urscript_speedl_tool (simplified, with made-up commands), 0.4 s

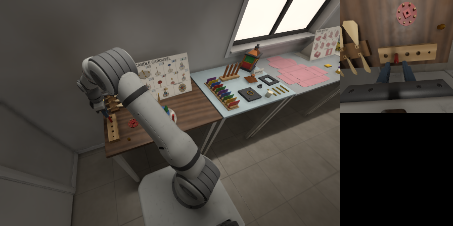R -390 609 492, 1 100 1, 37 1 -93, 30. Base. Camera 728, 0 78 63, 100 0 0

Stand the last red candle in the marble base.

speedl(in_tool([0.000, -0.002, 0.072, -0.01, -0.03, -0.02]), a=5)
rq_move(186)
set_base([0.000, 0.000, 0.000])
